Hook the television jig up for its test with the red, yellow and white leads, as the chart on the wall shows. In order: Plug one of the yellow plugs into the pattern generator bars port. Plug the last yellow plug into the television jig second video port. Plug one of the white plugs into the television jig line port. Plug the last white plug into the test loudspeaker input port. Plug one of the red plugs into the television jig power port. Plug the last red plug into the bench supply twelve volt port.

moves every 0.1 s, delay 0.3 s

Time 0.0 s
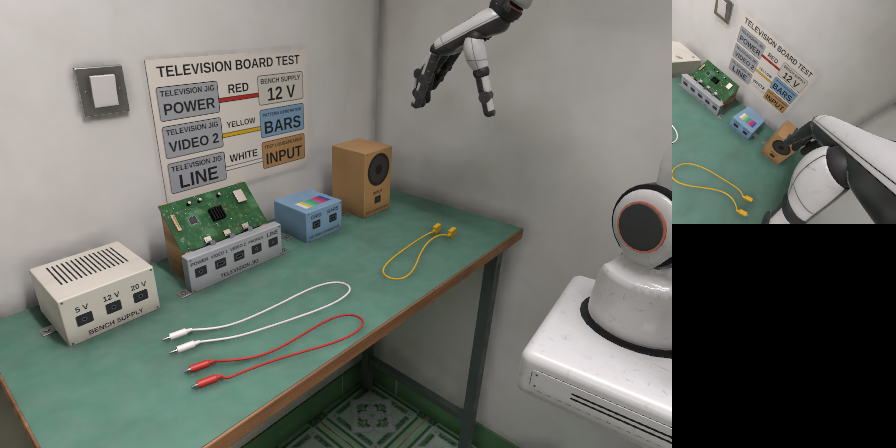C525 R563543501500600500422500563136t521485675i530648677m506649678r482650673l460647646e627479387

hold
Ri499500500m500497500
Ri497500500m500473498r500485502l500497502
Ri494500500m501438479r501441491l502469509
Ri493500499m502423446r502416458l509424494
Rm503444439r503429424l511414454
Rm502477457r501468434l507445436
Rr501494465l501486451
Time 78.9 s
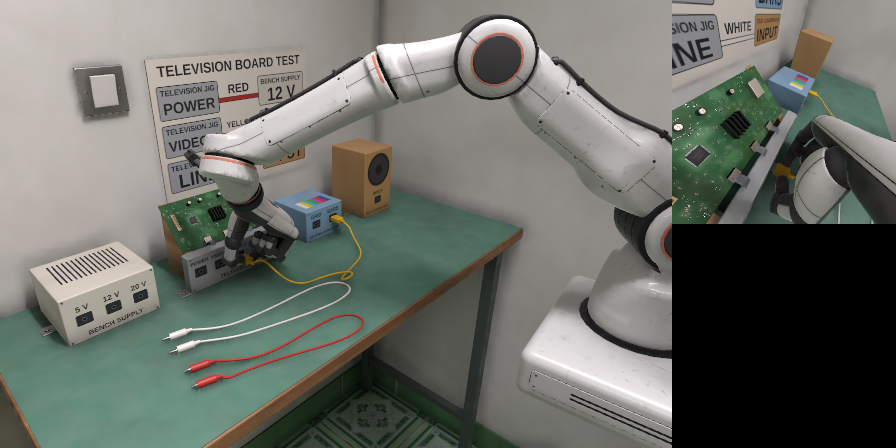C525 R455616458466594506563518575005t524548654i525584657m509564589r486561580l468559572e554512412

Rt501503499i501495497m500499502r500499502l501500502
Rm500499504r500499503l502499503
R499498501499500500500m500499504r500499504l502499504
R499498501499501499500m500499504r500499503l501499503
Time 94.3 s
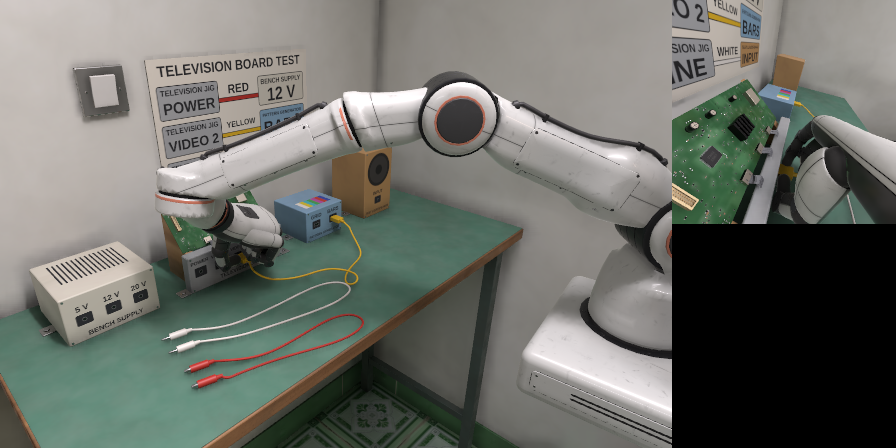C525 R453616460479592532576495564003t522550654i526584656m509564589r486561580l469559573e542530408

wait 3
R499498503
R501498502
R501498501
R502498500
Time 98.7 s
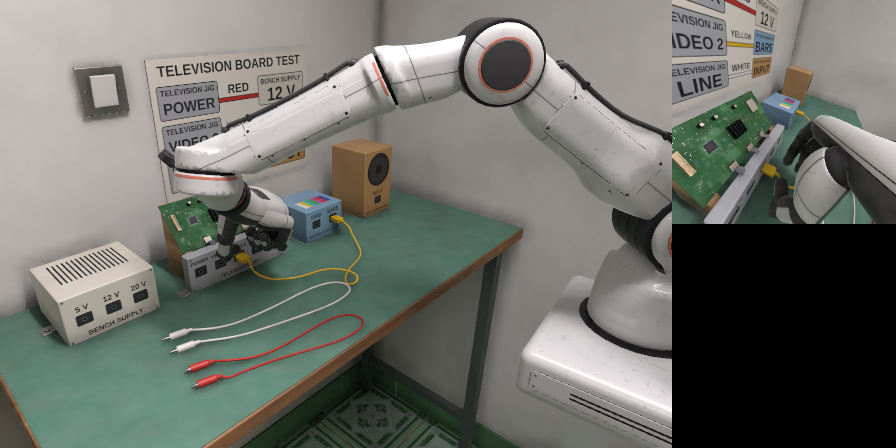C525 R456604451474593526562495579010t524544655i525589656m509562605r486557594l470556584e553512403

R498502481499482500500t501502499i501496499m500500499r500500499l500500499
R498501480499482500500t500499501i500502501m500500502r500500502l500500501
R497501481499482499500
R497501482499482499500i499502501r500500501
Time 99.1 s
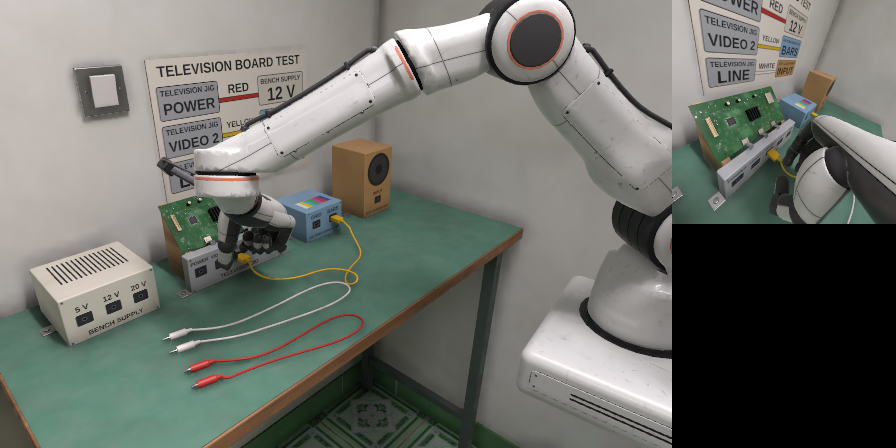C525 R455605442470594517539496592007t524546654i525587656m509561604r486557593l470555584e559505401

R498501482498482499500
R498501481498482499500
R497501481499482499500
R497501481499482499500
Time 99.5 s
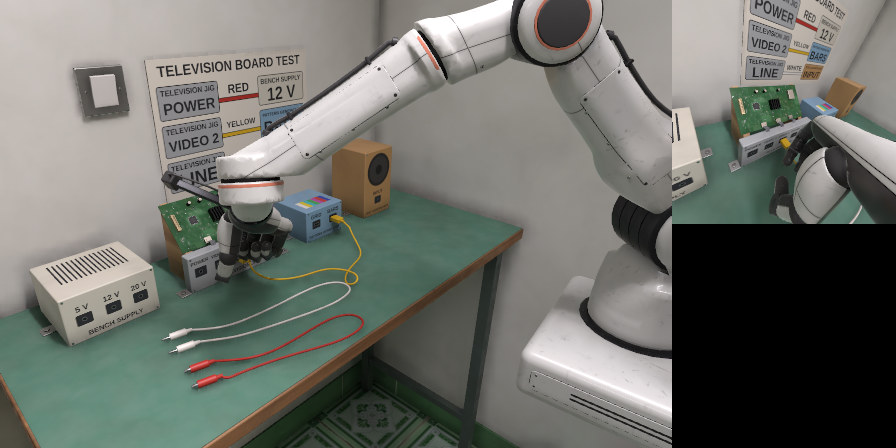C525 R453606435468594509516496599008t525546654i525588656m509561605r486557594l470556584e564500399

R497500482499482499500
R497501482499482499500
R496501481499482499500
R496502481499482499500
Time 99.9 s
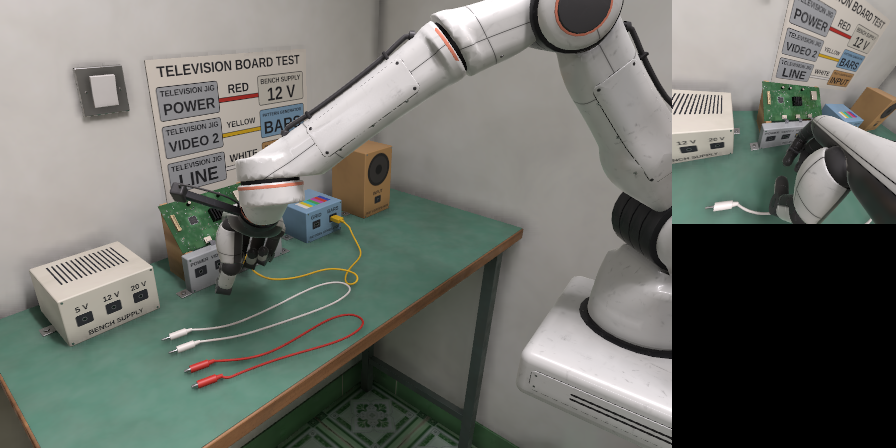C525 R452607426469595499489497599008t525546654i525588656m509561605r486557594l470556584e569496399

R496502481500482500500
R497503482500482500500
R497504482499482499500
R496504482499482499500
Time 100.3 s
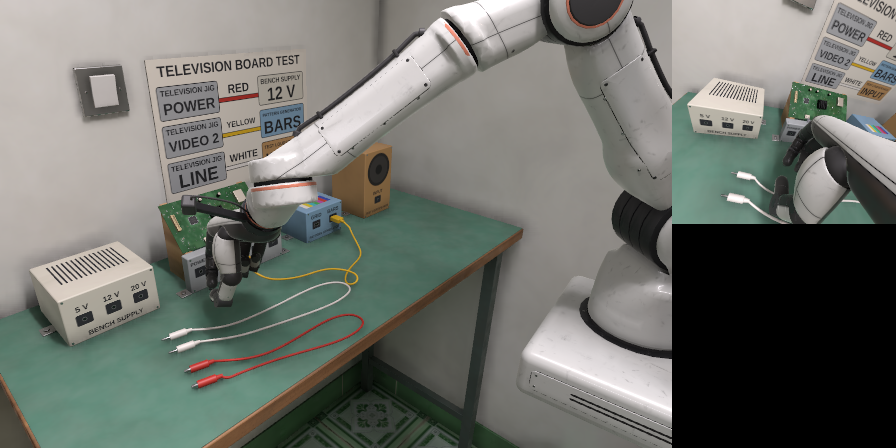C525 R449609416474596490459498591008t525546654i525588656m509561605r486557594l470556584e572494399

R496505482500483499500
R497507484500485499500
R498509488499488499500
R499510492499492500500
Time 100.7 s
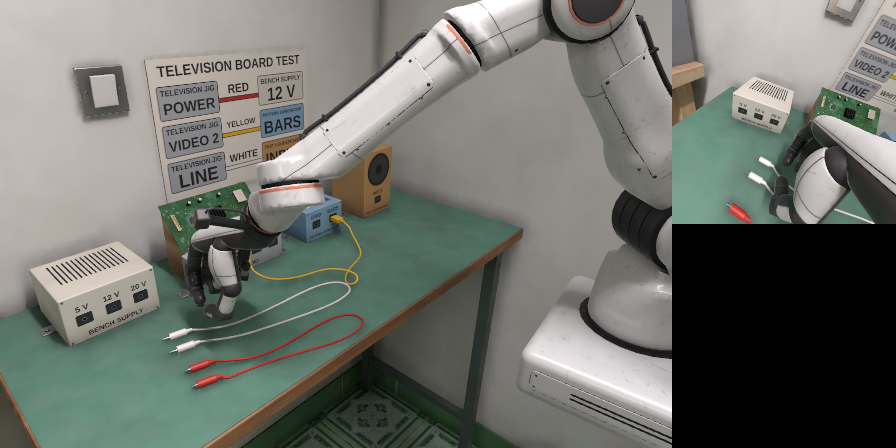C525 R448611407479596484436499577008t525546654i525588656m509561605r486557594l470556584e572494399

R500506496499496500500
hold
R501498501500500501500
hold
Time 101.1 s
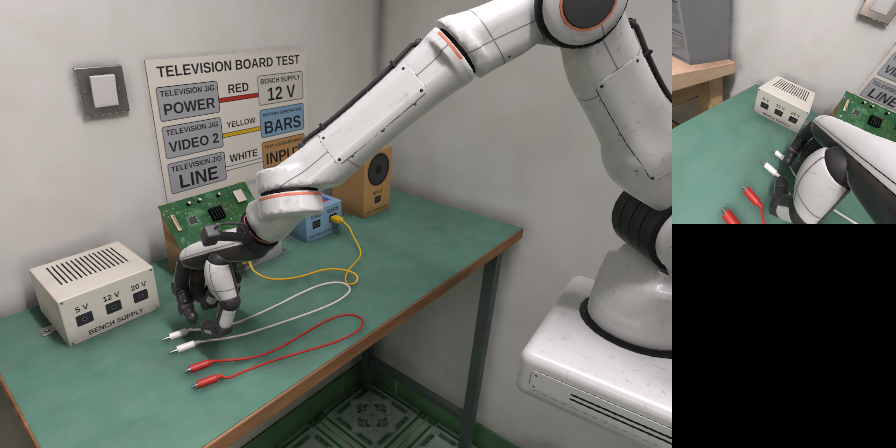C525 R447616402483597481424500565008t525546654i525588656m509561605r486557594l470556584e570495400

hold
hold
hold
R495502499
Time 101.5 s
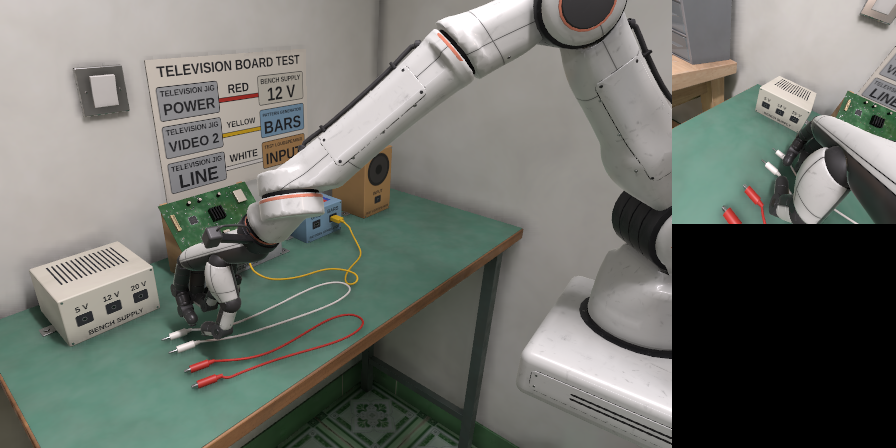C525 R447616402483597480424500565008t525546654i525588656m509561605r486557594l470556584e570495400

R488506498500501500500
R487510498500502500500
R489511499
R494512499
R499511499
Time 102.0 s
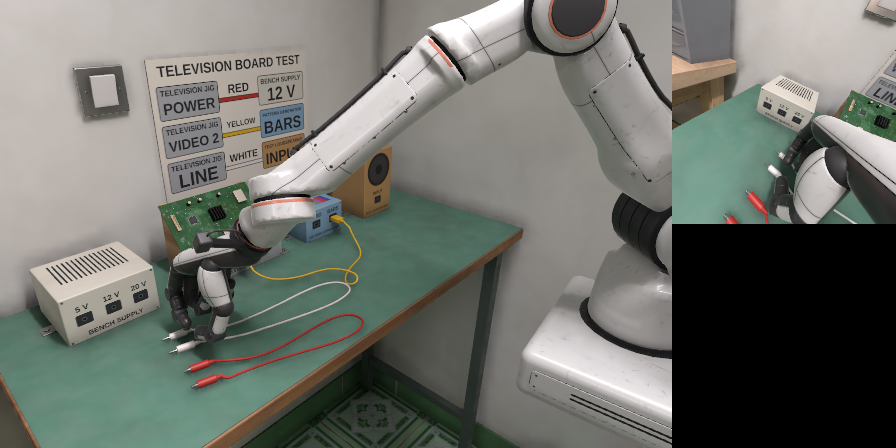C525 R443618401483597480425500566008t525546654i525588656m509561605r486557594l470556584e568497399

R501509500
R501506500
R502505500
hold
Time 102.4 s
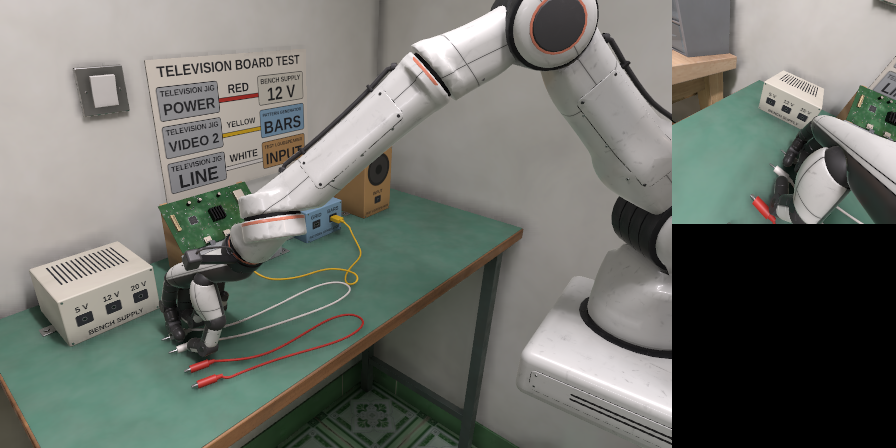C525 R441623401483597481425500567008t525546654i525588656m509561605r486557594l470556584e563501399

Ri500502502
hold
Rt500503500i500499502
Rt500505500i500497501
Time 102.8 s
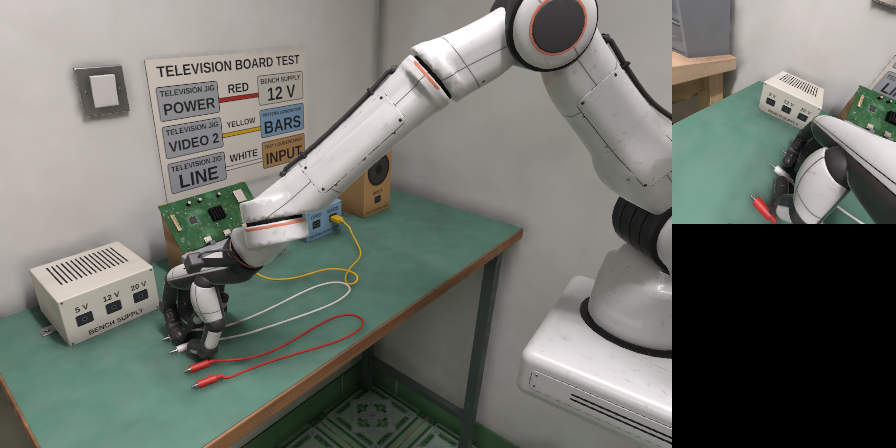C525 R440624401482596481425499567007t525546654i525587655m509561605r486557594l470556584e563501399

Ri500496501
Rt500504500i500496500
Ri500496500
Rt500503500i500496501
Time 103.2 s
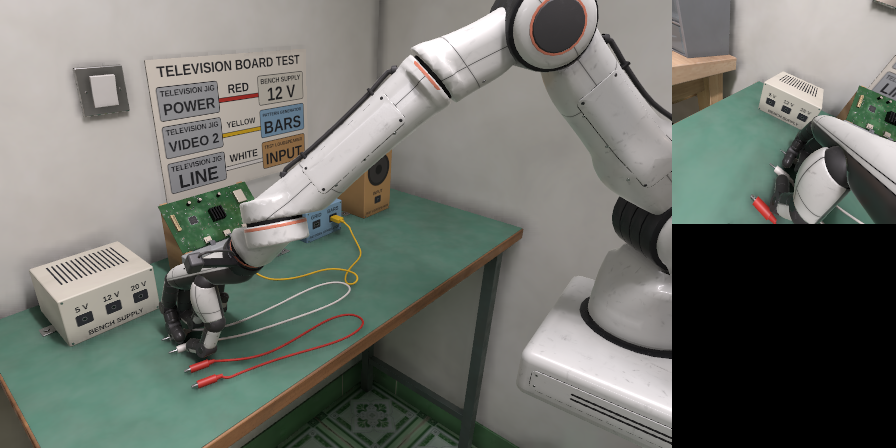C525 R440624401481597481425498567003t525549654i526585656m509561605r486557594l470556584e563501399

Rt500503500
Rt500504500i501496501
Rt500500499i500500499
Rt500502498i500498498m500500498r500500497l500500498
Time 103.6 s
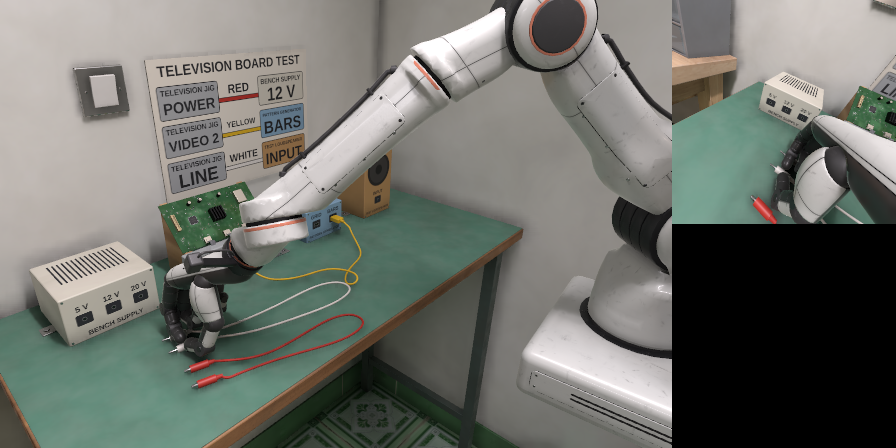C525 R440624401481596481425498566000t525552655i526581656m509561605r486557594l470556584e563501399

Rt500504497i500497498m500499495r500500496l501501496
Rr500500496
Ri500498500m500500495r500500496l501501496
Rt501505498m500500495r500500496l501501497
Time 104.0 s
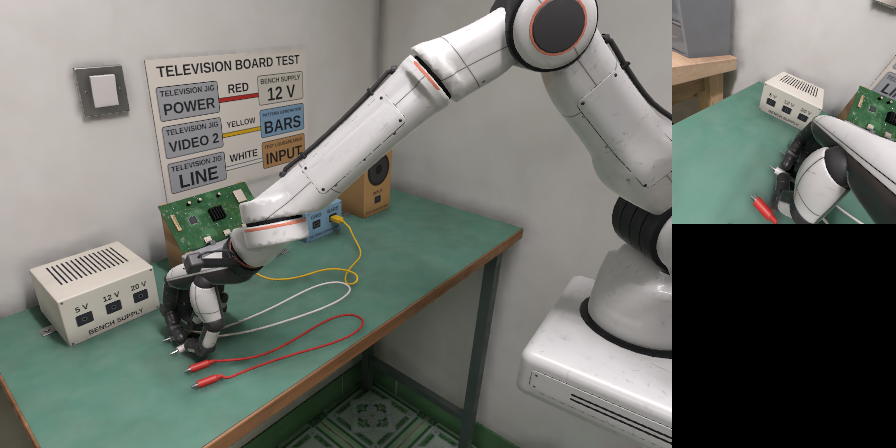C525 R440624401481596481425498566000t524551655i526579655m509562604r486557592l470556583e563501399

Rr500500496l500501497
Rm500500496r500501496l500501497
Rm500500496r500501496l500501497
hold
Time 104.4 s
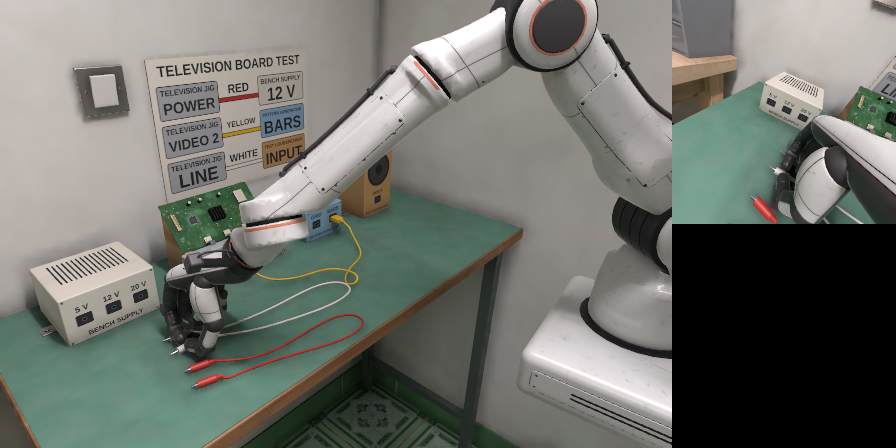C525 R440624401482597481425498566000t524552655i526579656m510561597r486557587l470557578e563501399

Rm500501497r499501497l500501497
R504503500
R506501498
R509501496m500502498r500502499
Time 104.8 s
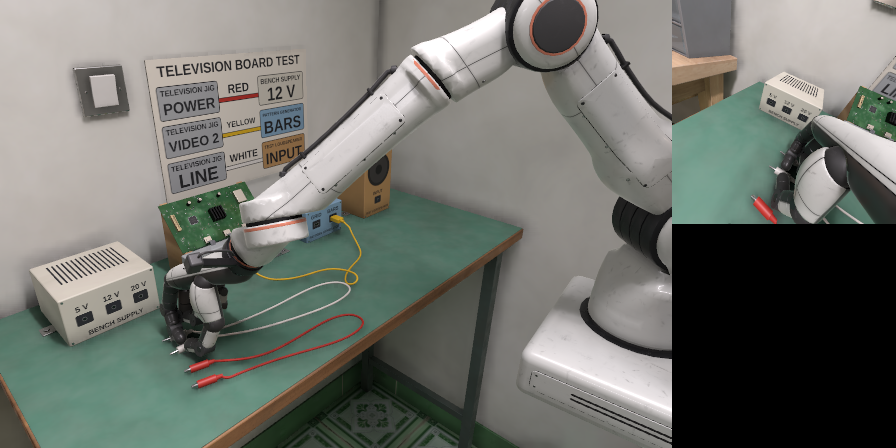C525 R440624401482597481425498566000t524552655i526579656m510561593r486558583l470558575e563501399

R510501494
R509502494
R507503495i501496498
R505503497t500503499i500497499m500499501l501500501
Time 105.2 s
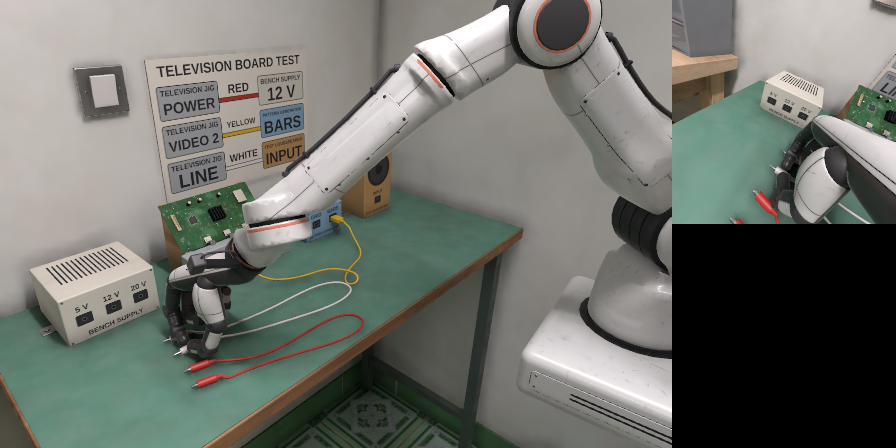C525 R442624399482597481425499566000t525552655i526580657m510563590r486559581l469559573e564501398

R503503499t500501499m500499503r500500502l501499502
Rt500502499m500499504r500500503l501499503
hold
Ri500497499m499500500r499500500l500500501
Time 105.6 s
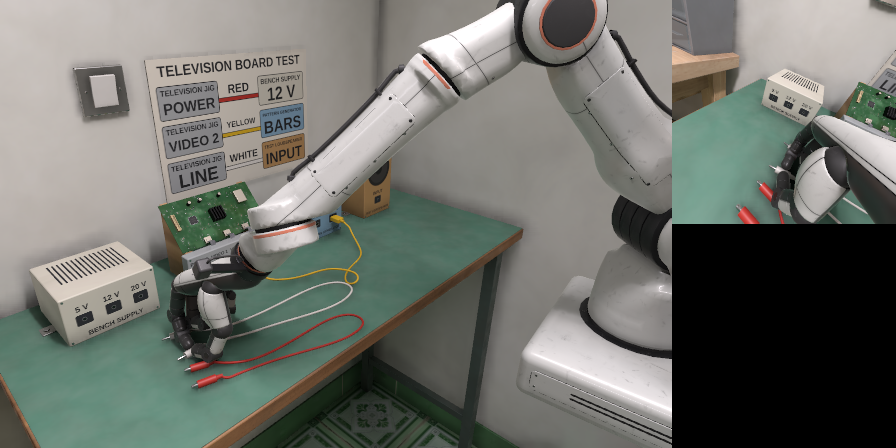C525 R444624398482597481425500567000t525554654i526580656m510563590r486560581l469559573e565500398

Rt500503499i501496499r499500498l500500499
Rm500501498r500501497l500501498
Rm500501498
R502501499
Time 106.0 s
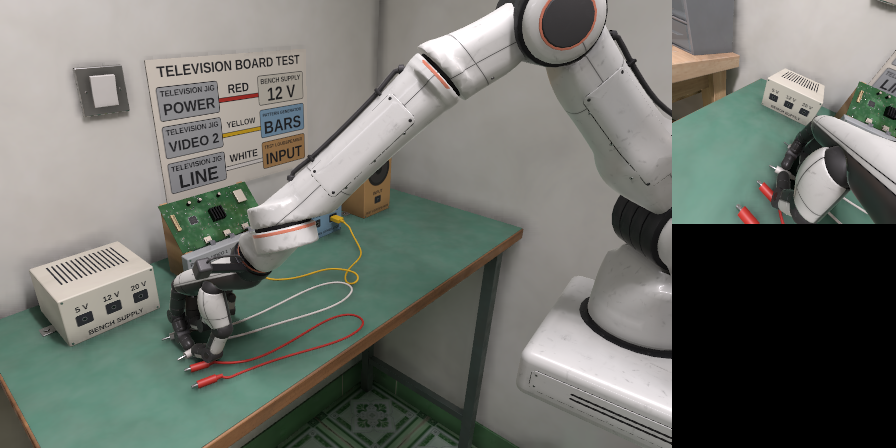C525 R444624398482596481425500567000t525553654i526579656m509563593r486560583l469558576e564500398

R502499499
R502498499
hold
Rt500503499
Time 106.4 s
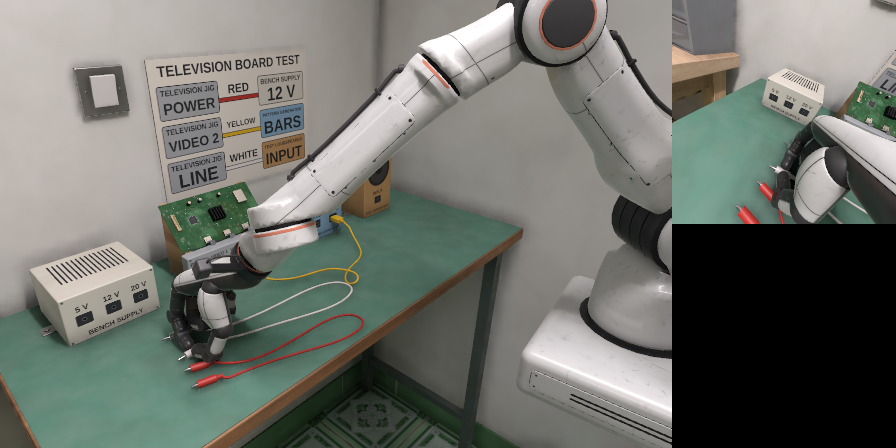C525 R444624398483597481425500567000t525554654i526579656m509564591r486561581l469559574e564500398

Rt500501500i500498499m500499502r499499501l501499501
Rm500499503r500499503l501499502
Rm500499504l501499503
Rt500502499m500500503r500499503
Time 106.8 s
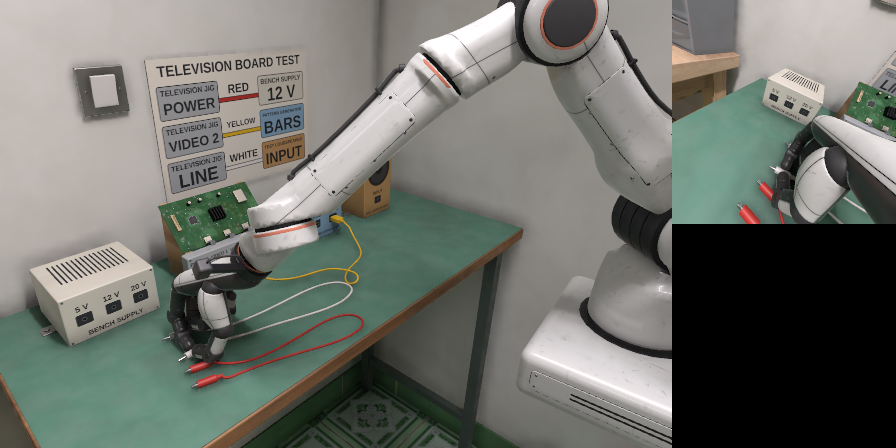C525 R444624397483597481425500567000t525553654i526579657m509564591r486561581l469559574e565500398

hold
Rt500501499i500499499
Rt500500501i500499500m500500499r500501499l500500499
Rt500499500i500501500
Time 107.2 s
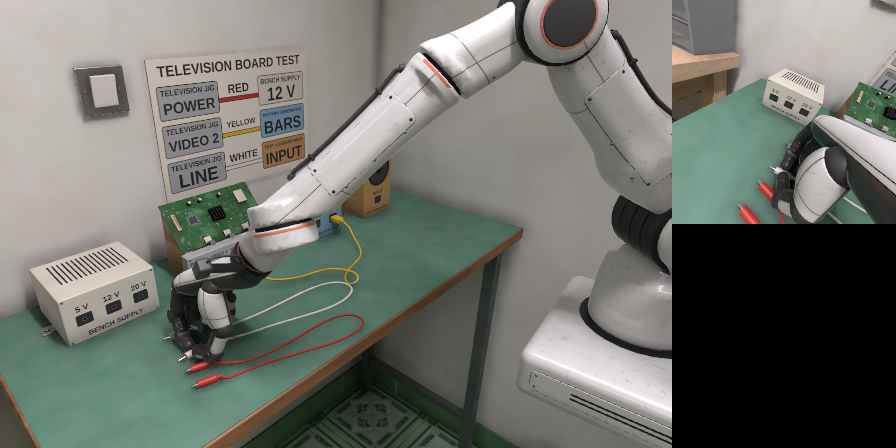C525 R444624397483597481425500567000t525553655i526579657m509562595r486559585l470558577e565500398

Rt500498500i500502500
Rt500497500i500503500
Rt500497500i499503500
Rt500494500i499505500m500500503r500499502l500500502
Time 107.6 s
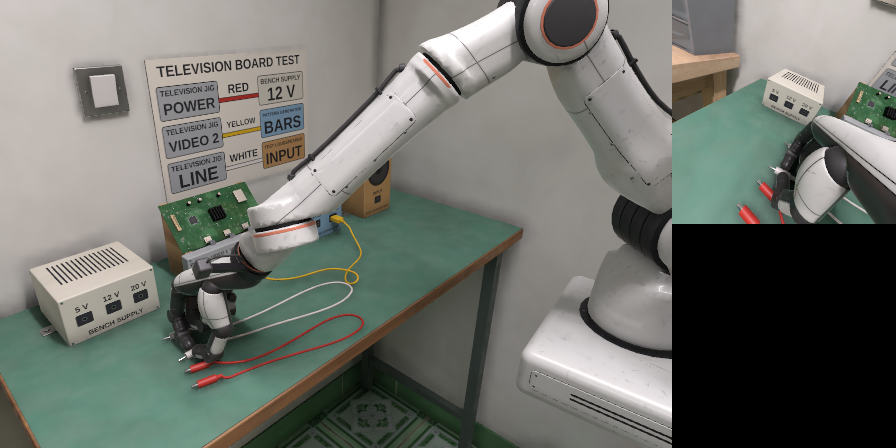C525 R444624397483597481425500567000t525552655i526580657m509562594r486560584l469558576e565500398

Rt500494500m500501505r500499503l500500504
Rt500494500i500503500m500501506
Rt500498500i500501500m500501505r500500503
Rt500501500r500500503l500500502
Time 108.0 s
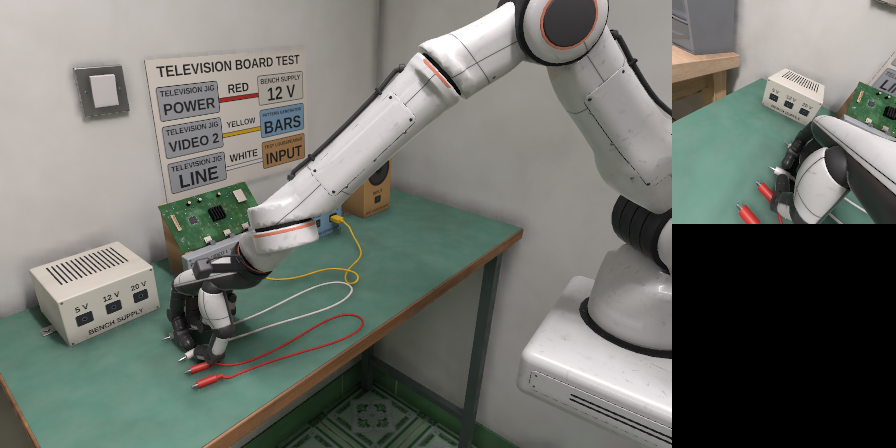C525 R445624397483597481425500567005t525548654i525584657m509562596r486559585l469558577e565500398

Rm500500503l500500502
Rt500502500r500500503l500500502
Rm500500502r500500503
Rm500499502l501499501
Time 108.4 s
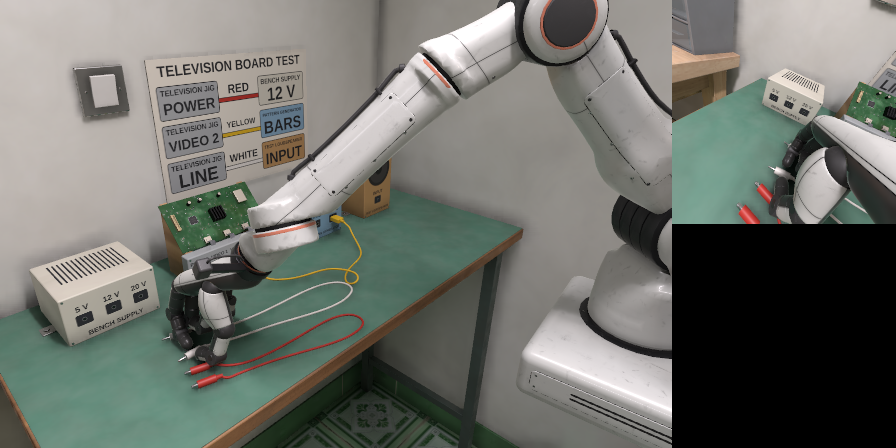C525 R444624397483597481425500567009t524545654i525587657m509563601r486559589l469558581e565500398

Rr500499502l501499501
Rm500499502
R501500501r500499501l501499501
R501502501
R502503500l500499501
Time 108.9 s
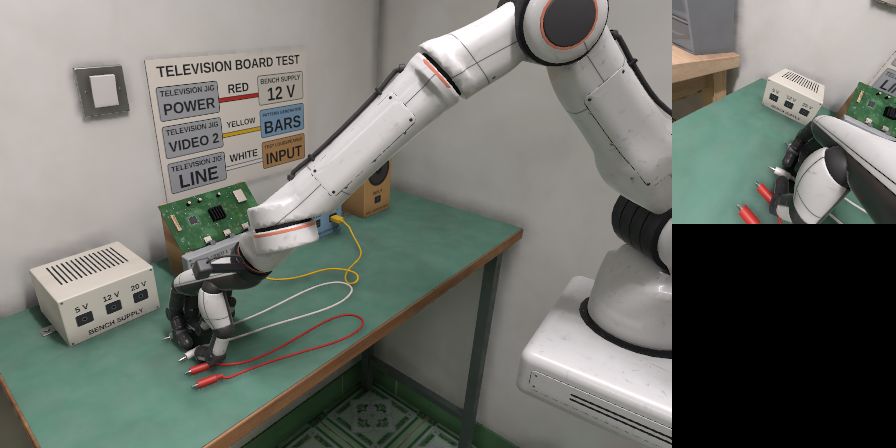C525 R444624397483597481425500567007t524546654i525587657m509562604r486558592l469557583e565500398

hold
Rl500500501
R501501500t500499501
hold
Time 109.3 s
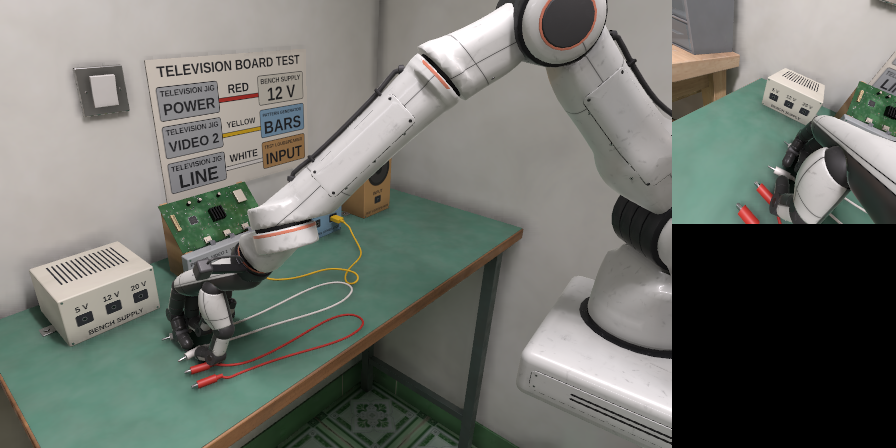C525 R444625398483597480425500566006t524547654i525587657m509562605r486557594l470556584e564500398

hold
R501500500
R501499500t500498501
hold
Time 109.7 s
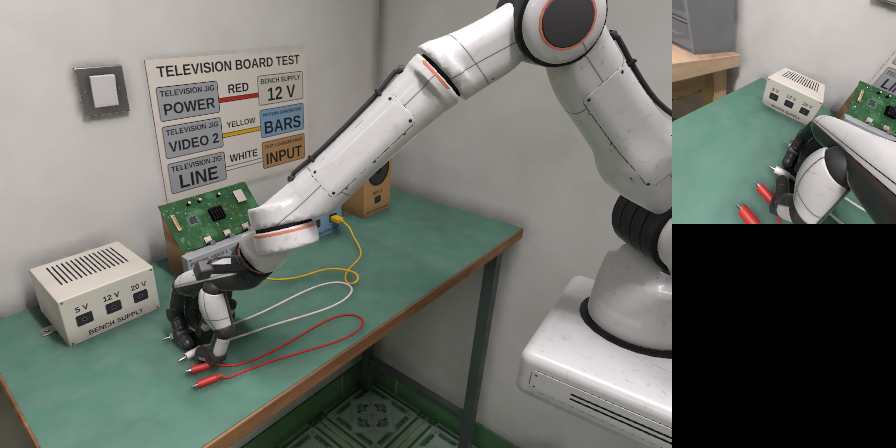C525 R445625398483597480425500566006t524547654i525586657m509562605r486557594l470556585e564500398

hold
hold
hold
hold
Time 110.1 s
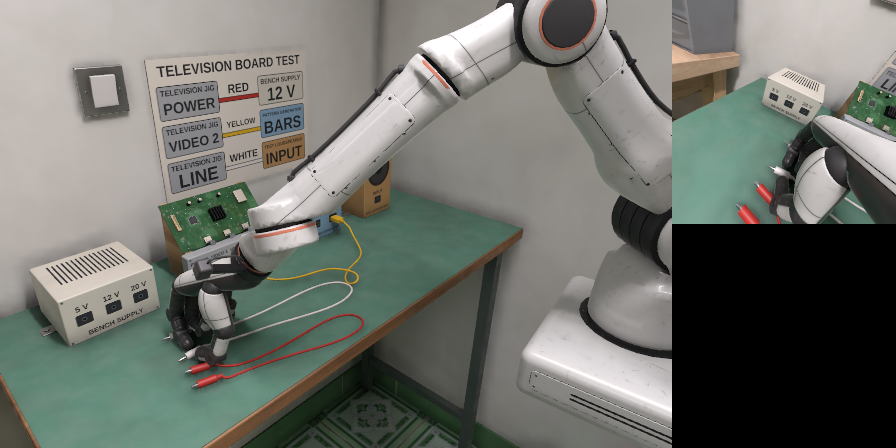C525 R444625398483597480425500566007t524546655i525586657m509562605r486557594l470556585e564500398

Rt500503500i500497500
Rt500505500i500495500
Rt500505500
Rt500504500i500495500
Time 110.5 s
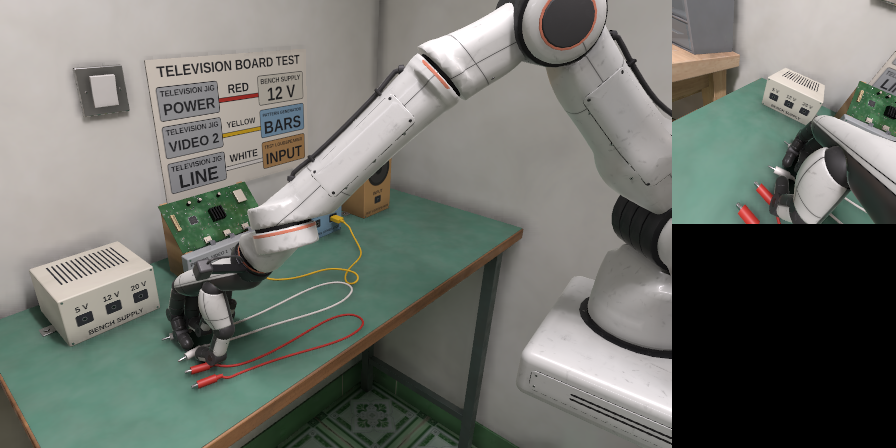C525 R444625398483597481425500567007t524546655i525586657m509562605r486557594l470556585e564500398

Rt500503500i501495500
Rt500503500i501495500
Rt500500499i500498499
Rt501503499i501496498m500500497r500500498l501500498
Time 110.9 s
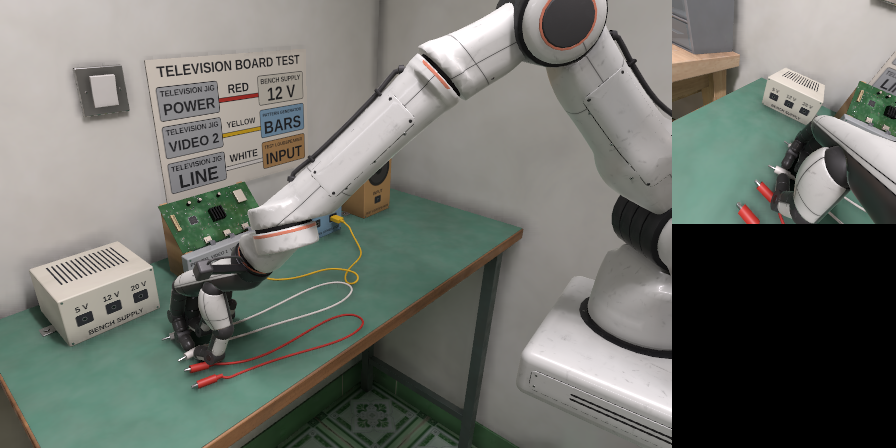C525 R445625398483597481425500567000t524551655i526582657m509562605r486557594l470556585e564500398

Rt501504498i501495497m500499495r500500496l501501496
Rr500500496
R501499500m500500495r500500496l501501496
Rm500500495r500500496l501501497
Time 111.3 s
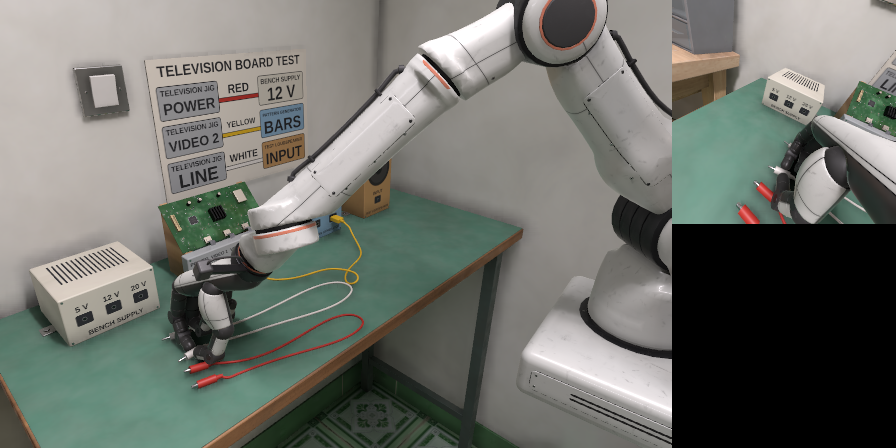C525 R445625398483597481425500567000t524551654i526579657m509562605r486557593l470556584e564500398

Rr500500496l500501497
Rm500500496r499501496l500500497
R501497500m500500496r499501496l500501497
R501494500
